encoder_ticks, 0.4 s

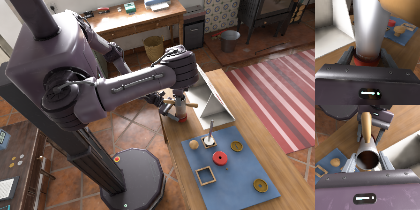R joints 90 1 -119 79 -62 5 -158, 460 30 954, 0 0 -100, 53 85 0, 57. L joints 26 30 -97 61 36 22 -126, 457 33 811, 60 -76 -24, -79 -62 0, 70. Torso joints 878. Base. Camera 237 -579 1703, 10 63 -77, 94 -30 -13
3077,2055,698,2948,1344,2107,245,57,2346,2388,944,2746,2454,2298,609,70,878,0,0,2048

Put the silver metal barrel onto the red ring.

3073,2050,695,2940,1345,2108,243,48,2346,2388,944,2745,2452,2296,608,60,878,0,0,2048
